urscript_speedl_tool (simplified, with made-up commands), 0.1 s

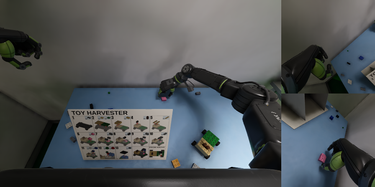R 160 614 427, 0 100 -1, -100 0 -9, 35, tips 15 13 124, 15 81 126, 6 43 74, -10 40 66, -22 39 60. L -359 247 307, 1 100 -1, -17 0 -98, 12, tips 17 -28 106, 17 -66 107, 6 -44 74, -10 -40 66, -21 -39 59. Base. Head 0 54. Camera 1415, 0 81 59, 100 0 0

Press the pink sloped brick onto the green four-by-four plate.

right: speedl(in_tool([0.000, 0.000, 0.000, 0.00, 0.00, 0.00]), a=5)
right: rq_move(162)
right: set_thumb([0.000, 0.000, 0.000])
right: set_index([0.000, 0.000, 0.000])
right: set_middle([0.000, 0.000, 0.000])
right: set_ring([0.000, 0.000, 0.000])
right: set_little([0.000, 0.000, 0.000])
left: speedl(in_tool([0.000, 0.000, 0.000, 0.00, 0.00, 0.00]), a=5)
left: rq_move(223)
left: set_thumb([0.000, 0.000, 0.000])
left: set_index([0.000, 0.000, 0.000])
left: set_middle([0.000, 0.000, 0.000])
left: set_ring([0.000, 0.000, 0.000])
left: set_little([0.000, 0.000, 0.000])
set_base([0.000, 0.000, 0.00])
set_head([0.00, 0.00])
